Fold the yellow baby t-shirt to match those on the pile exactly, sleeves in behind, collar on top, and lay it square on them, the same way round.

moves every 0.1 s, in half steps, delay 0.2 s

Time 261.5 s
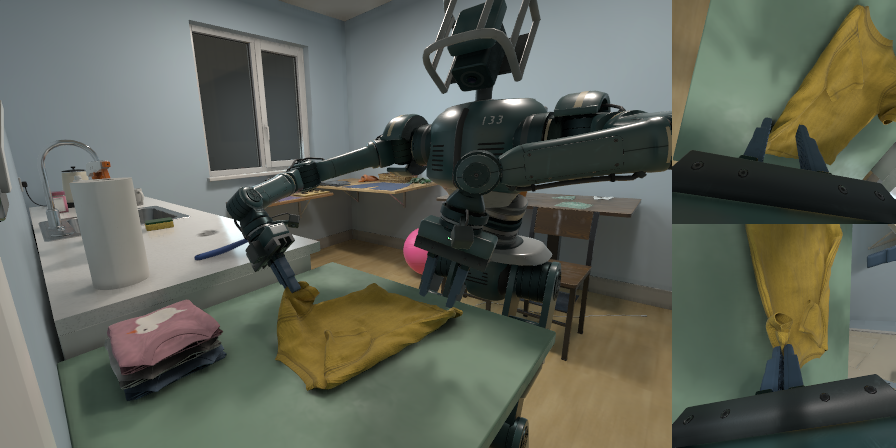C513 R476570401548576457558436450003e475519495 L541565379480597512420477555035e621499345

Re499496499 L545514540496518493500e500494503
L536512532497514494500
R499498499 L523508522498508496500
L514508514498506496500
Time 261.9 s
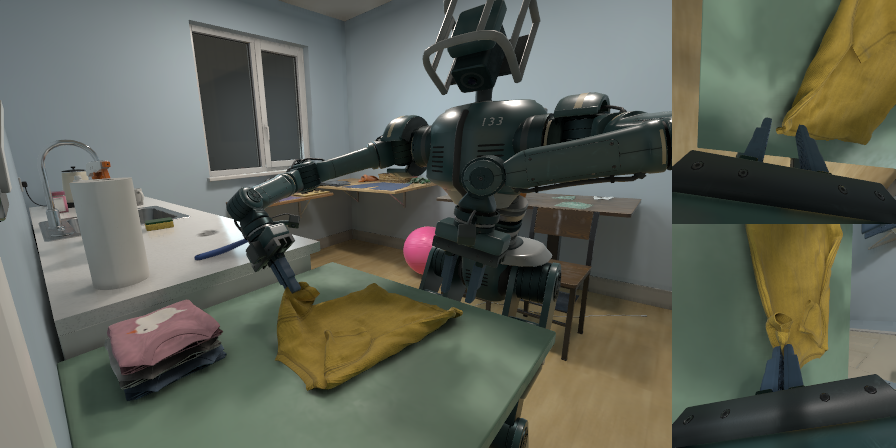C513 R476571402549576458558436450003e475519495 L553569388488599511428484568035e623499345

L506502506
hold
hold
hold
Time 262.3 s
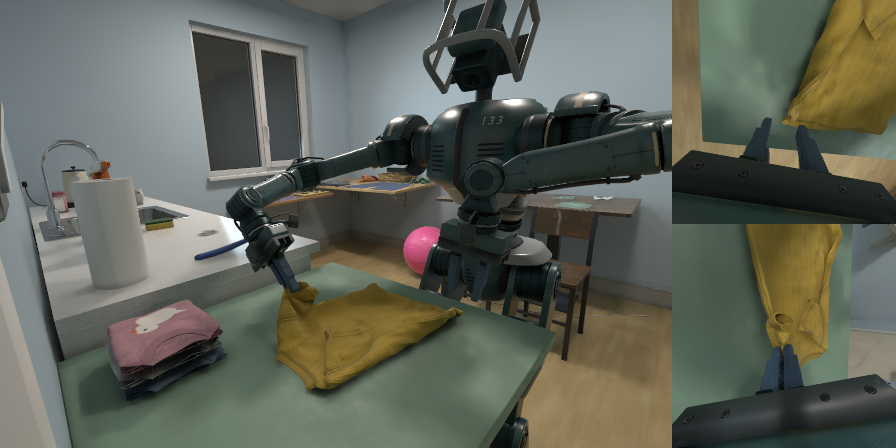C513 R476570401548576457558436450003e475518495 L556570391491599510431487572035e622499345

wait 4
R500500500501502501500
R501498499
R503496497504506501500
R506494494506508503500
